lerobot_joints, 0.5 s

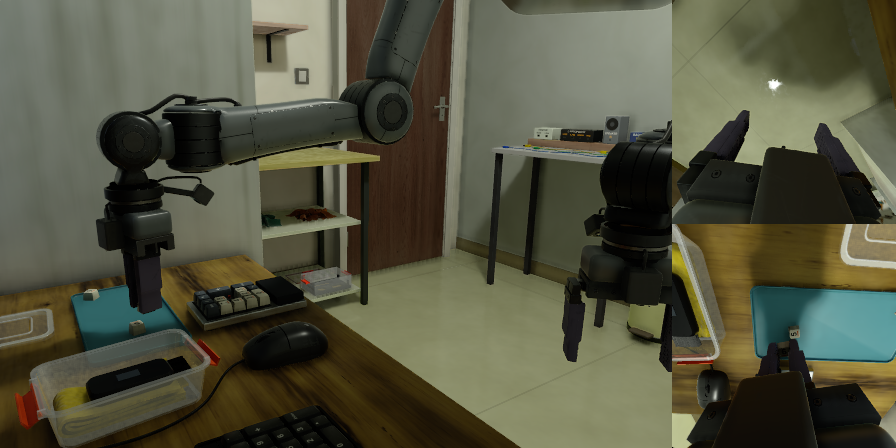R joints 11 11 46 75 0 -90 -16, 373 -599 55, 1 0 -100, -52 -86 -1, 17. L joints -1 1 -44 90 8 -88 36, 321 -10 19, 0 0 -100, 0 -100 0, 94. Torso joints 516. Base. Camera 910 -208 308, -94 -23 -24, -23 97 -1
{"right_j1.pos": 11.2, "right_j2.pos": 11.2, "right_j3.pos": 46.0, "right_j4.pos": 74.8, "right_j5.pos": 0.2, "right_j6.pos": -90.3, "right_j7.pos": -16.1, "right_grip.pos": 18, "left_j1.pos": -1.4, "left_j2.pos": 1.0, "left_j3.pos": -43.8, "left_j4.pos": 90.2, "left_j5.pos": 7.8, "left_j6.pos": -88.5, "left_j7.pos": 36.0, "left_grip.pos": 100, "t1.pos": 516.2, "forward.pos": 0.0, "left.pos": 0.0, "turn_left.pos": 0.0}

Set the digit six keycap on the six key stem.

{"right_j1.pos": -1.8, "right_j2.pos": -1.6, "right_j3.pos": 49.0, "right_j4.pos": 96.2, "right_j5.pos": 5.3, "right_j6.pos": -93.8, "right_j7.pos": -10.8, "right_grip.pos": 13, "left_j1.pos": -1.4, "left_j2.pos": 1.0, "left_j3.pos": -43.8, "left_j4.pos": 90.1, "left_j5.pos": 7.8, "left_j6.pos": -88.4, "left_j7.pos": 36.0, "left_grip.pos": 100, "t1.pos": 516.3, "forward.pos": 0.1, "left.pos": -0.1, "turn_left.pos": 0.0}
